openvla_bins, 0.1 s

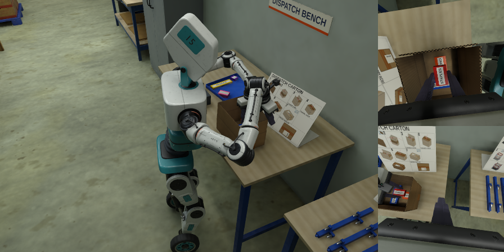R 392 -20 1374, 42 59 69, 38 58 -72, 0. L 333 -28 1673, 3 77 64, -92 28 -29, 39. Base. Camera 2074, -3 -77 -64

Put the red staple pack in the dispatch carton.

128 128 128 128 128 128 2 128 142 140 128 128 128 58 128 128 128
